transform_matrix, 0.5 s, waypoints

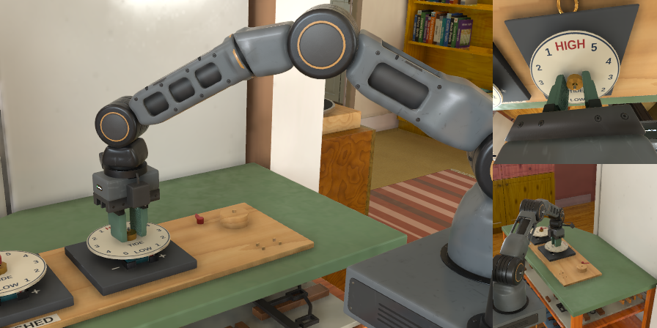R 495 388 72, 0 0 -100, 6 -100 0, 26. Base. Camera -388 815 523, 75 -57 -33, -60 -80 2
matrix: 0.998 0.055 0.000 0.495 0.055 -0.998 -0.002 0.388 0.000 0.002 -1.000 0.072; gripper: 0.026
base: 0.000 0.000 0.000

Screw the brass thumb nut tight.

matrix: 0.496 -0.868 -0.002 0.496 -0.868 -0.496 -0.001 0.388 0.000 0.002 -1.000 0.072; gripper: 0.024
